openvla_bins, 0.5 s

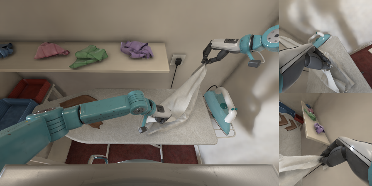R 295 -145 559, -21 41 89, -73 -67 13, 0, tips 15 38 123, 21 49 125, 6 40 121. L 103 136 605, 4 57 82, -98 20 -10, 0, tips 13 -41 126, 22 -49 125, 2 -51 125. Base. Head 0 54. Camera 1586, 0 -58 -81

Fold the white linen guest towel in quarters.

126 150 104 126 127 121 0 128 128 128 128 128 128 128 128 128 96 96 91 129 129 118 0 128 128 128 128 128 128 128 128 128 128 128 128 128 128
